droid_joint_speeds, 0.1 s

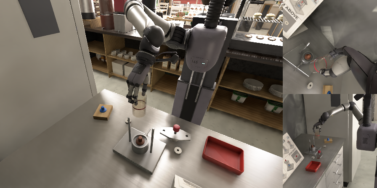R joints 133 41 52 104 84 58 -113, 555 -120 214, 1 0 -100, 100 -8 1, 43, tips 13 12 104, 20 68 106, 5 67 105, -8 36 47. Torso joints 784. Base. Camera 888 68 510, -71 -38 -59, -48 87 2

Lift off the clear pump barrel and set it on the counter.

[-0.11, 0.39, -0.33, 0.06, -0.42, -0.19, 0.04, 0.64, 0.000, 0.000, 0.000, 0.000, 0.000, 0.000, 0.000, 0.000, 0.000, 0.000, 0.000, 0.000, 0.000, 0.000, 0.000, 0.00]
